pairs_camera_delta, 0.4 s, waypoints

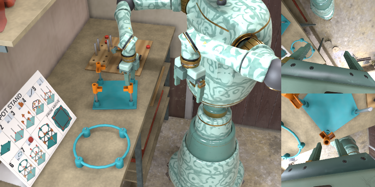R -49 -66 1684, 3 75 66, 42 -61 67, 44. L 171 -12 1291, 3 75 66, 57 53 -63, 110. Base. Camera 1228, -4 -75 -66

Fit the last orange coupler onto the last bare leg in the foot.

R: position x=-17 y=-91 z=+129 rotation rx=+6.5 ry=+14.5 rz=+17.6 | L: position x=+0 y=+0 z=+0 | base forward=+0 left=+0 turn_left=+0.0
